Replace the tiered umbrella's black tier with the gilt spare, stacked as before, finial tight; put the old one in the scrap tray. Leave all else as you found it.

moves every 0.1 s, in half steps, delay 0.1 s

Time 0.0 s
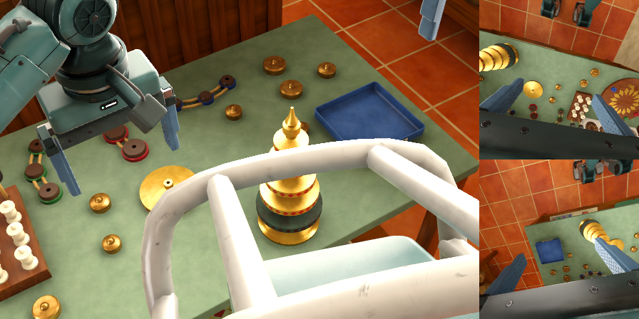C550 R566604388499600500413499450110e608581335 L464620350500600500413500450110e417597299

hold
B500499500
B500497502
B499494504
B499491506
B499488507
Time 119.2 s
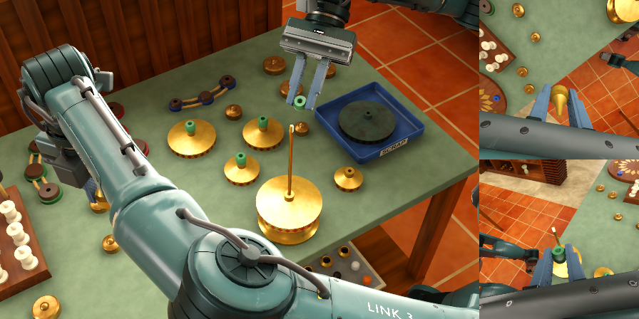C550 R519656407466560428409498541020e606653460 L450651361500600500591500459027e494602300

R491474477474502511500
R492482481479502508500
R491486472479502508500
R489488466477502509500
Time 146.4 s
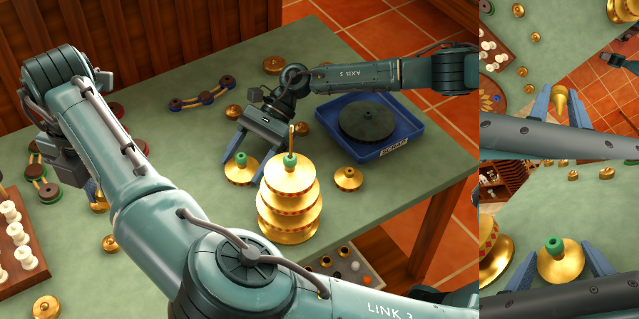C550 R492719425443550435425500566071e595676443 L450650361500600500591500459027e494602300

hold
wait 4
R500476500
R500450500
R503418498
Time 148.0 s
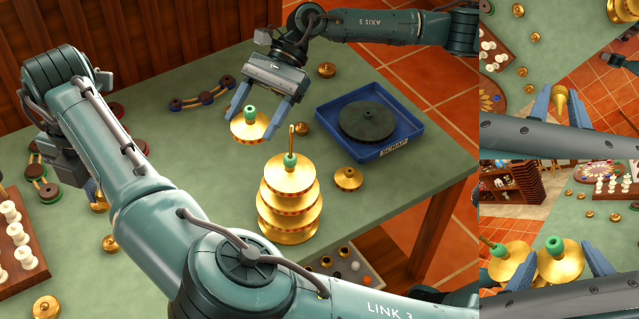C550 R498676416449550430420500559071e601661455 L450651361500600500591500459027e494602300

R523396467498488501500
R527398462498488501500
R532408456500488500500
R542440444500488500500
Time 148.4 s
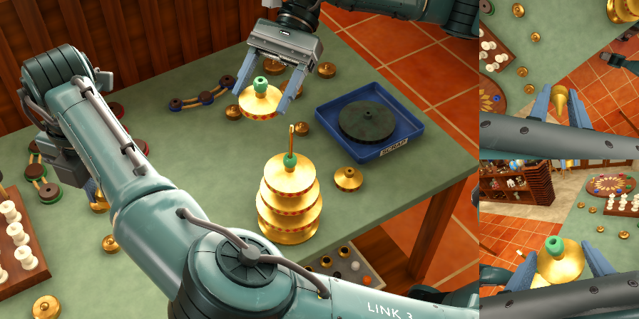C550 R503655409454550426415500553071e599653458 L450651361500600500591500459027e494602300

R546476436500488500500
R542506444497490499500
R530518459497492499500e514506503
R517514479e509502503
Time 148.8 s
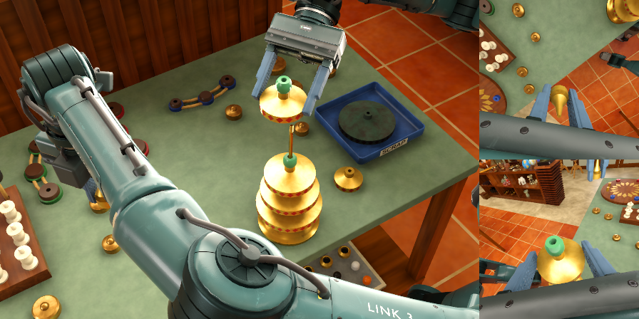C550 R511647398459550424412500547071e599651459 L450650361500600500591500459027e494602300

Re503500501
hold
hold
R500518500
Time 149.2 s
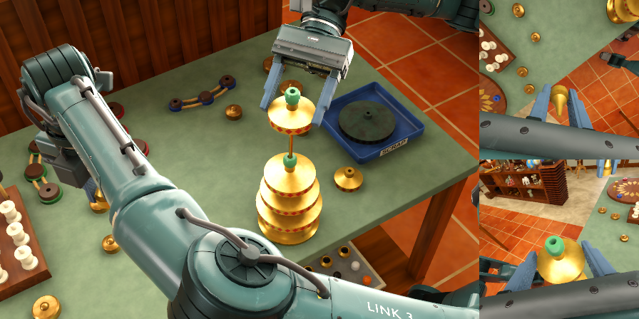C550 R514649394462550422410500545071e600651459 L450650361500600500591500459027e494602300

R500534500
R500536500
R500528500
R500522500
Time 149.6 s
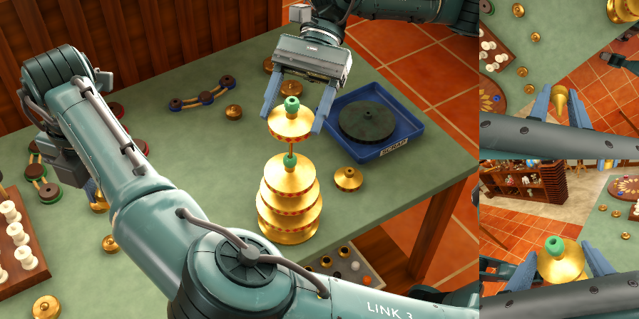C550 R514654394462550422410501544071e602654459 L450651361500600500591500459027e494602300

R501518502
R501510502
hold
hold
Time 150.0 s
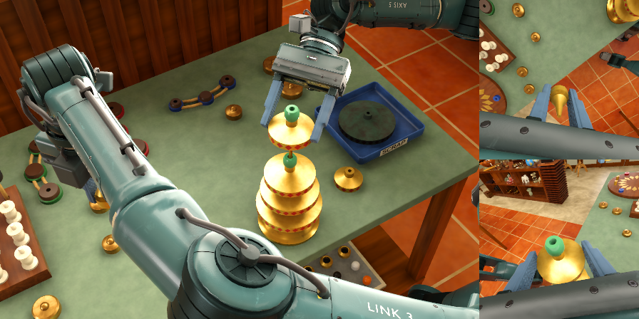C550 R514658394462550422410501544071e603656458 L450651361500600500591500459027e494602300

R500516500
R500536500
R500556500
R500564500
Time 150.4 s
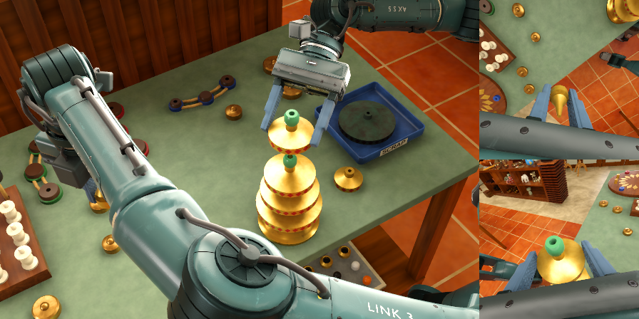C550 R514662394462550422410500545071e604657458 L450650361500600500591500459027e494602300

R500556500
R500540500
R500526500
R500520500
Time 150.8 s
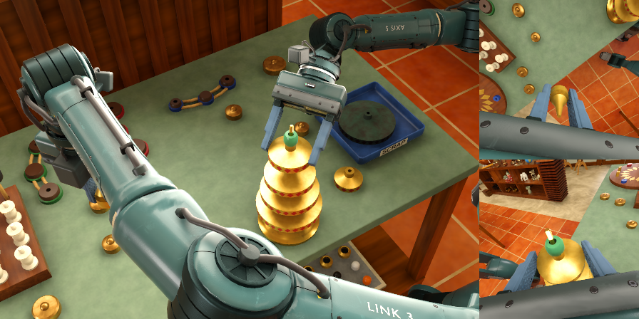C550 R514673394462550422410500545071e606662457 L450650361500600500591500459027e494602300

hold
hold
R500502500502500499515
hold
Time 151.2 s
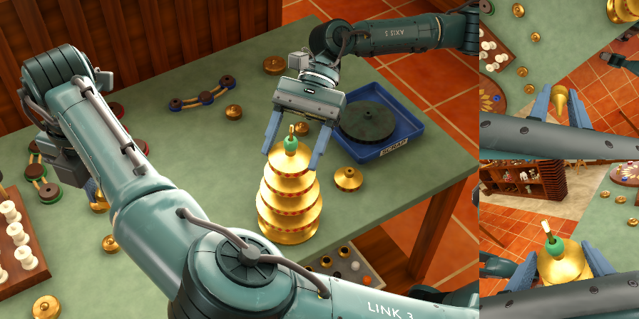C550 R514675394461550422410500545071e606663456 L450650361500600500591500459027e494602300

hold
hold
hold
hold
R509492516
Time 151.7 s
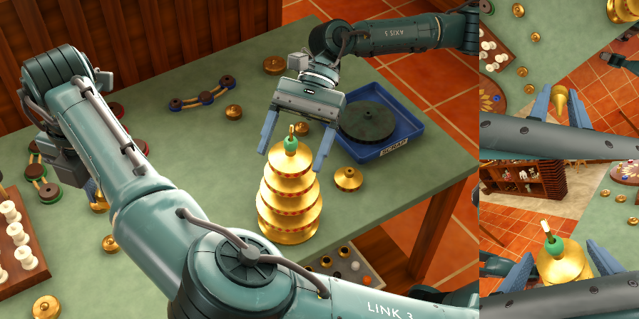C550 R514676394462550423410501545086e606663456 L450650361500600500591500459027e494602300

R518484536
R529480560
R540484572500500500484
R551508570
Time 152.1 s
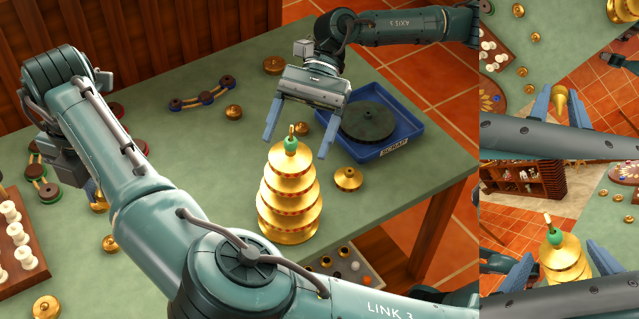C550 R517673401462550423411500545086e610661458 L450650361500600500591500459027e494602300

R558538555
R559562539
R558572531
R559578525
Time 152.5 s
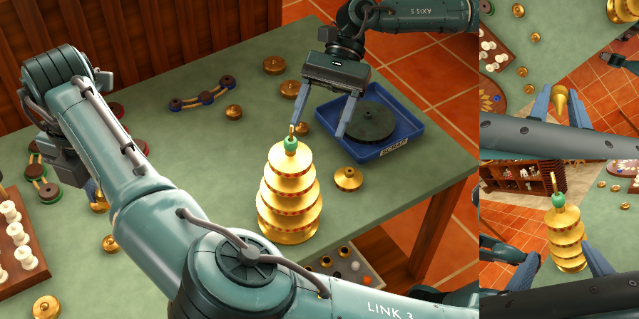C550 R527677412461550423411500545070e625660460 L450650361500600500591500459027e494602300

R559580525
R559578525
R555572523
R544558518
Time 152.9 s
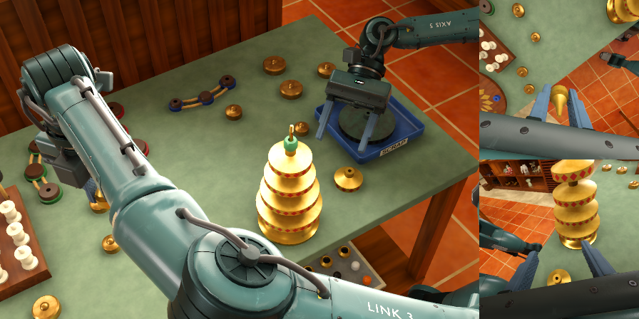C550 R541695418461550423411500545070e637660459 L450650361500600500591500459027e494602300

R528540512
R515520507
hold
hold
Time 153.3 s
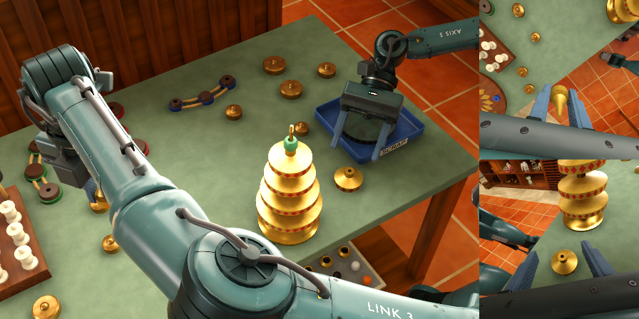C550 R548704421461550422411500545070e642660457 L450650361500600500591500459027e494602300

hold
hold
R495522489
R492542481
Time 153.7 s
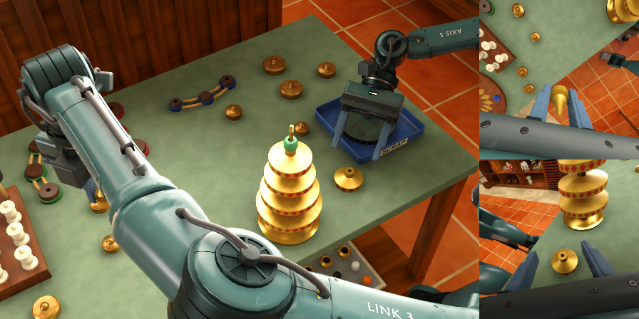C550 R548704421461550423411500545070e642660457 L450650361500600500591500459027e494602300

R490554478
R490552482e483524493
R494548485
R496538491
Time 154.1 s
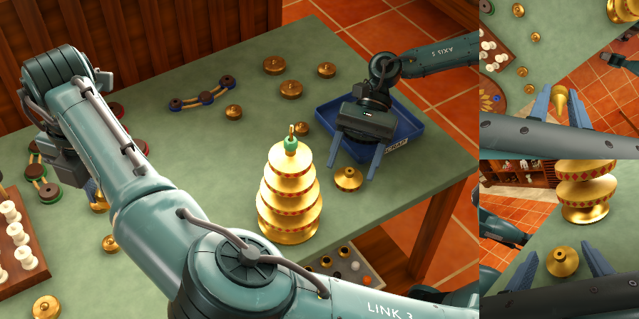C550 R546715416461550422411500545070e639666456 L450651361500600500591500460027e494602300

R498522494
hold
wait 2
R500498500500500500460
R500500500500500500460
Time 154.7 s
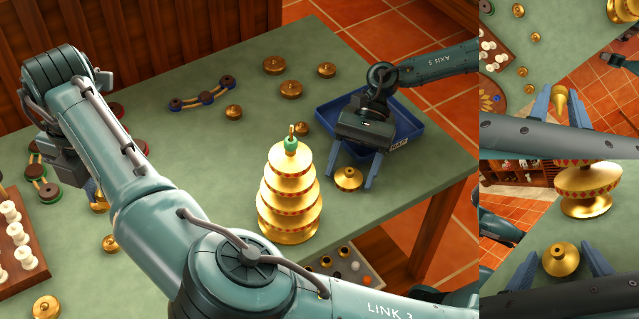C550 R545719415461550423411500545070e638668455 L450650361500600500591500459027e494602300

R500500500500500500460
R500500500500500500460
R500500500500500500490
R500500500500500500490
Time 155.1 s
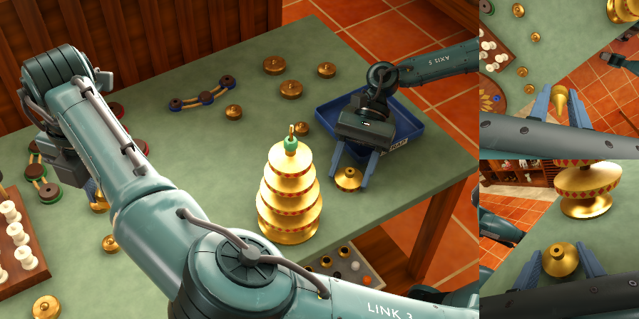C550 R545719415461550423411500545055e638668455 L450650361500600500591500459027e494602300

R500500500500500500490
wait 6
R500476500
R499450498
R494420499
R489402495
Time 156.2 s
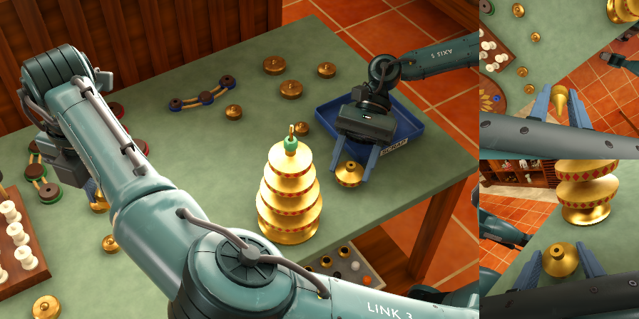C550 R545713415461550423411500545055e639666456 L450650361500600500591500459027e494602300

R483392490
R477392484
R475392481
R475394481
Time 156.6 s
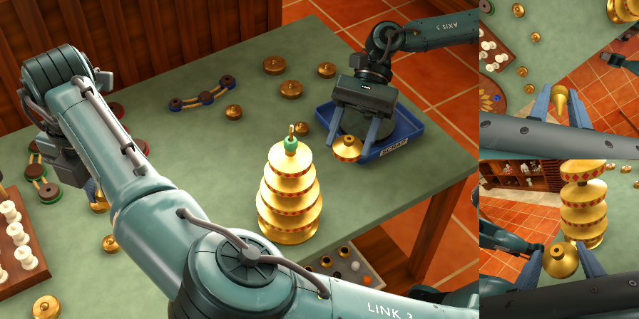C550 R541691413461550423411500545055e638659459 L450650361500600500591500459027e494602300

R473394482
R473394482
R472394481
R469396480
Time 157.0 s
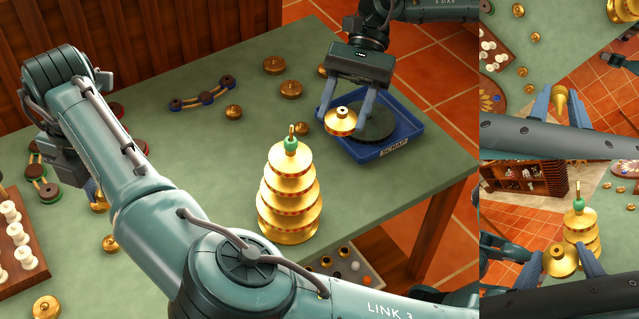C550 R536668409462550423411501545055e631655462 L450651361500600500591500459027e494602300

R459404472
R448418463e421478501
R433448452
R425476448
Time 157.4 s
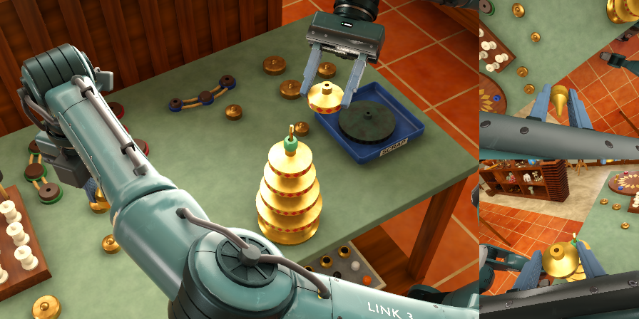C550 R526650403462550423410501544055e617651463 L450650361500600500591500459027e494602300

R436498454
R456508468
R477508484
hold
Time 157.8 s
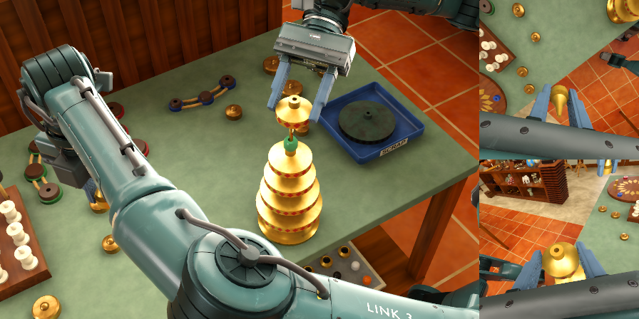C550 R514649394462550422410501544055e601651460 L450651361500600500591500459027e494602300

hold
hold
R502518499
R502532499
R500536500498500501500
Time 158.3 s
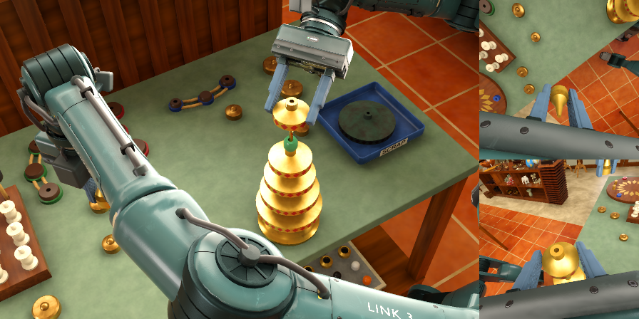C550 R514650394462550423411500545055e601652459 L450650361500600500591500459027e494602300

R500528500
R500524500
R500518500
R500510500
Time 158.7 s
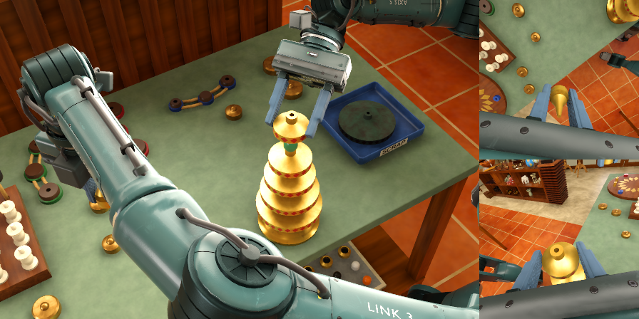C550 R514656394461550422411500545055e602655459 L450651361500600500591500459027e494602300

hold
hold
R500512500
R500524500
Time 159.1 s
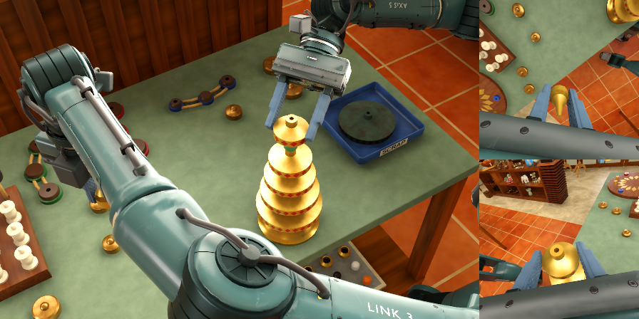C550 R514658394461550422411500545055e603656458 L450650361500600500591500459027e494602300

R500528500
R500522500
R500518500
R500514500
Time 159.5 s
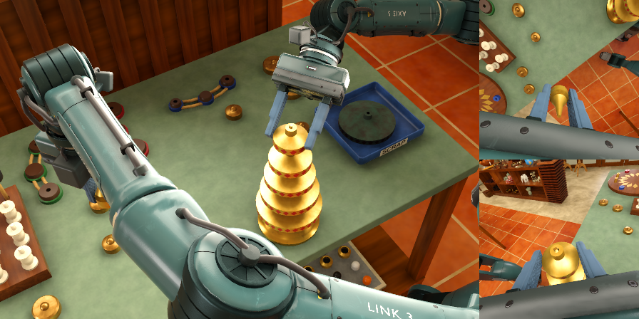C550 R514664394461550422411500545055e604658458 L450650361500600500591500459027e494602300

hold
hold
hold
R500502500500500500515
hold
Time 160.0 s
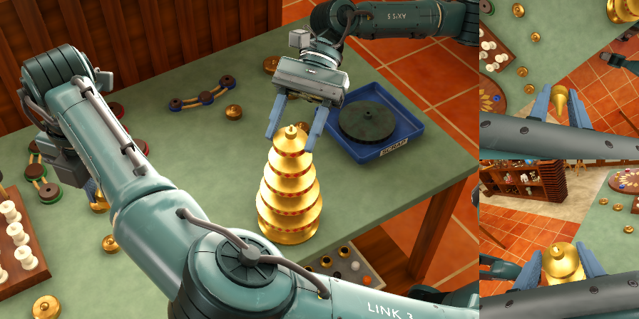C550 R514665394461550422411500545055e604659458 L450650361500600500591500459027e494602300

hold
hold
hold
hold
R509492516 L517500510
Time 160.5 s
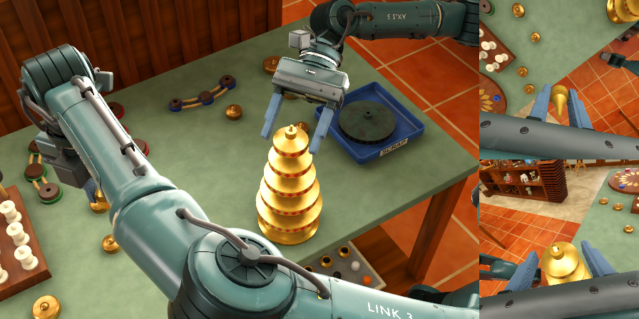C550 R514665394461550422411500545070e604659458 L450650361500600500591500459027e494602300

R517482535 L539500521e505484497
R528474558 L564500536e508480497
R536470573502500499500 L581502546e509480503
R541468581 L589504550
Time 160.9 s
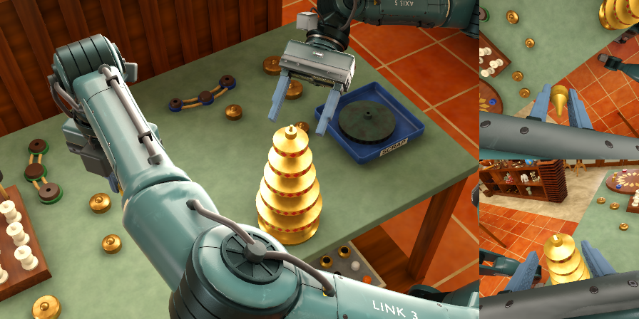C550 R518661403461550422411500545070e609657460 L460651366500600500591500459027e495600299

R541468584 L590502552
R540470582 L590500552
R538472576 L591502554
R531478559 L590504552e516482533
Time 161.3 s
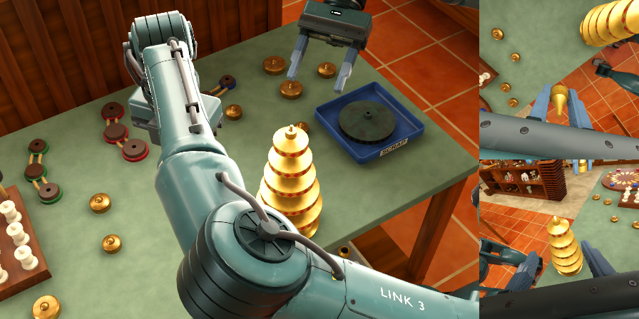C550 R527654420461550423411500545070e618652463 L478651377500600500591500460027e497597303

R521484541 L591502551
R511492519 L591502551
R503498508 L590502552
L586502550
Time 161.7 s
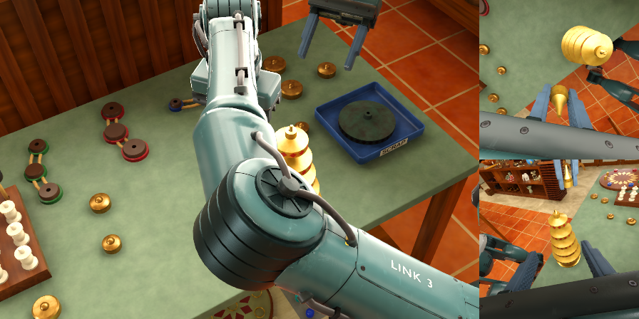C550 R531652427461550422411500545070e623649464 L498652387500600500591500459027e500593311

L582502548e526486548
L567502536
L544500525
L522500514
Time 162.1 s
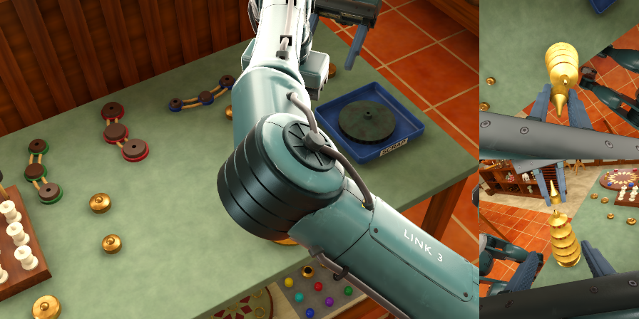C550 R531652427461550422411500545070e623649464 L514653396500600500591500459027e505591320

R499500498
hold
hold
L500510500
L502522499
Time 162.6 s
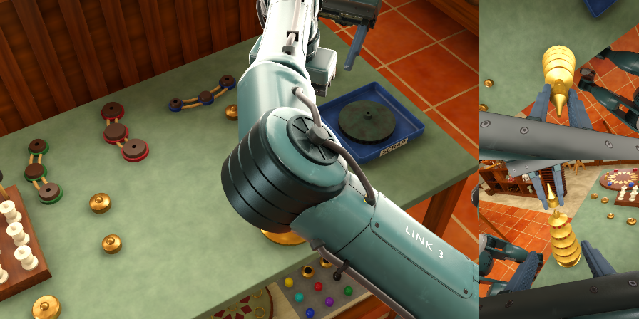C550 R531652427461550422411500545070e623649464 L515653397500600500591500459027e506591322

L501524497
L499518498
hold
L500504500
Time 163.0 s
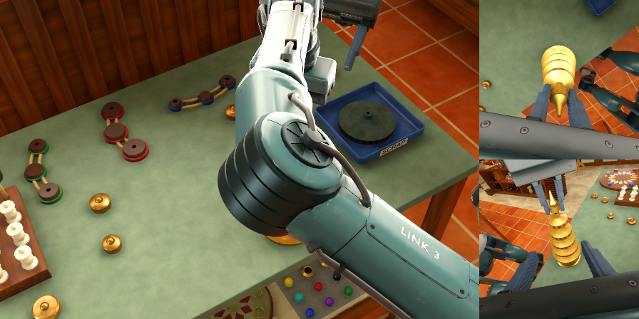C550 R531652427461550422411500545070e623649464 L515657397500600500591500459027e505593322

L500500500
hold
hold
L500504500
L500508500
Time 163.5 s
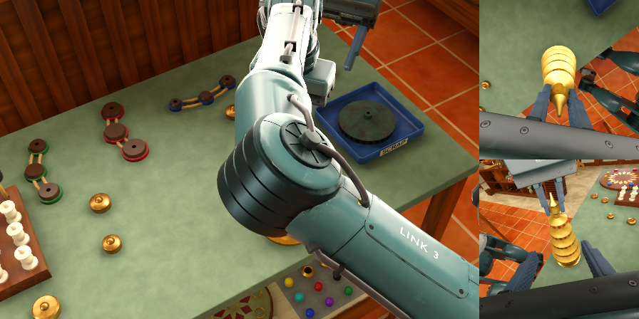C550 R531652427461550422411500545070e623649464 L515658397500600500591500459027e505593323

hold
hold
L499502498500542500500
L499502498500586500500e492516498
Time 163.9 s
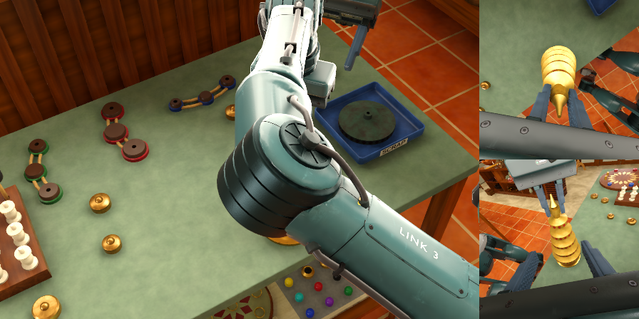C550 R531652427461550422411500545070e623649464 L515658397500600500590500457027e505593323

L500502500500606500500
L500502500500610500500
L500502500500610500500e488522496
L500502500500608500500
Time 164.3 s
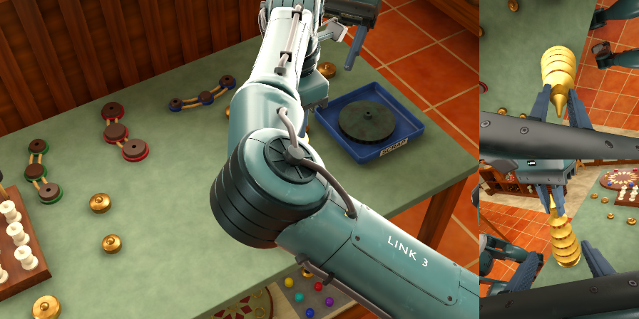C550 R531652427461550423411500545070e623649464 L515658397500600500536500407027e503598323

L500502500500608500500
L498502501502608499500e492520498
L498502501502610499500
L498502501500608500500
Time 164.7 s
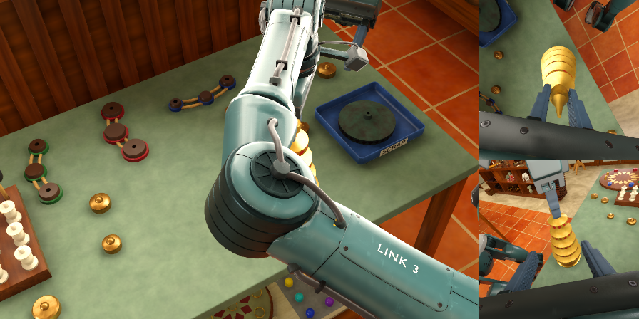C550 R531652427461550423411500545070e623649464 L515658397500600500460500408027e501602323

L498502501500608500500e494518502
L500502500502608499500
L500502500500608500500e494514499
L500502500499608498500
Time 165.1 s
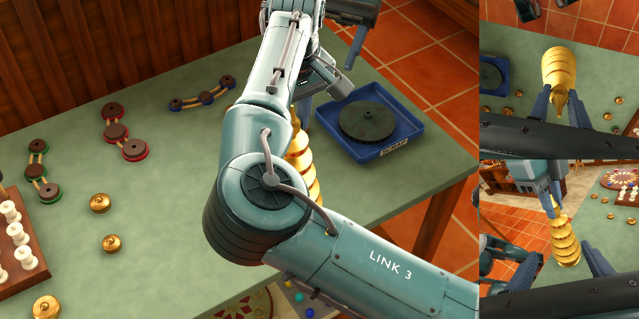C550 R531652427461550423411500545070e623649464 L515658397500600500407500463027e500606323

L501502502499610498500
L501504502500610500500e497514502
L501504502502608499500
L501504502499608498500
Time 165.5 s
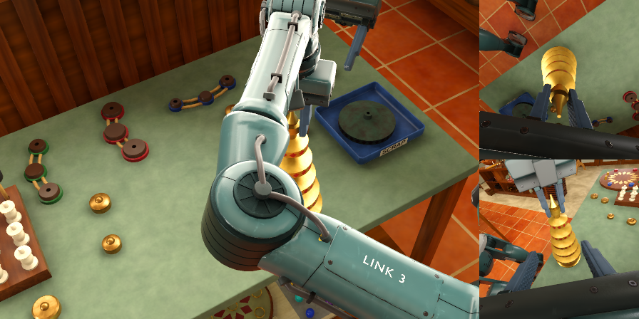C550 R531652427461550423411500545070e623649464 L515659397499600500408499539027e499609323

L501504502499608498500e498516504
L501504502501608497500
L501504502501610497500e497510499
L501504502500610500500
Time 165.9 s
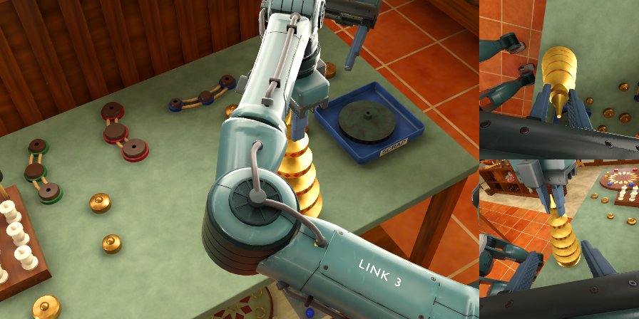C550 R531652427461550423411500545070e623649464 L515659397500600500462500592027e498612324

L501504502500608500500
L501504502500608500500
L501504502499608498500e499508498
L501504502499610498500
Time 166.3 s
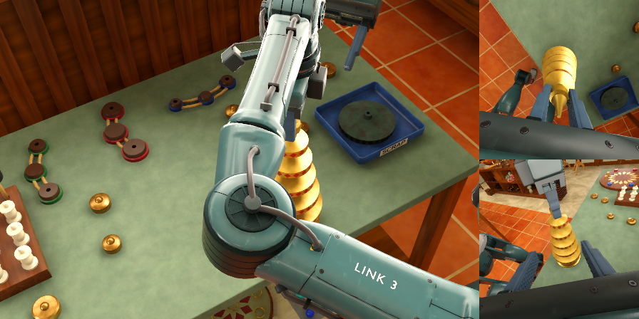C550 R531652427461550423411500545070e623649464 L515659397500600500538500592027e498614324

L501504502500610500500
L501504502500608500500
L501504502500608500500e499506498
L500504500500602500500
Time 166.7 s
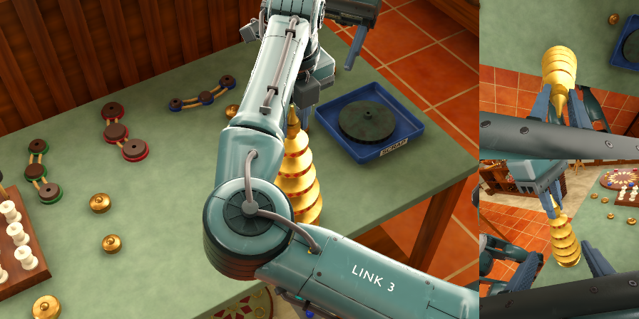C550 R531652427461550423411500545070e623649464 L515659397500600500592500539027e497616324

L500504500500566500500
L500504500500526500500
hold
hold
